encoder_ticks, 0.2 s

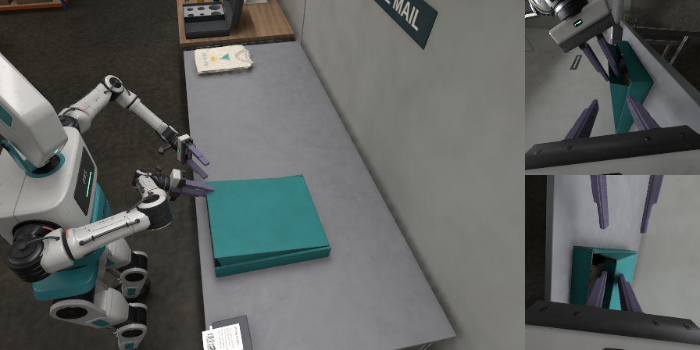R joints 87 -16 -118 92 30 -93 33, 493 124 115, 87 1 -48, 48 0 87, 27. L joints 79 71 -127 92 -143 -50 129, 489 241 120, 52 -85 -10, -20 0 -98, 67. Torso joints 377. Base. Camera 517 -763 1181, 14 65 -75, 98 -20 1
3035,1863,711,3098,2387,995,2418,27,2948,2853,606,3089,422,1477,3521,67,377,0,0,2048

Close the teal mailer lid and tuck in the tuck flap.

3004,1864,711,3087,2352,981,2409,25,2949,2854,606,3091,421,1478,3522,67,376,0,0,2048
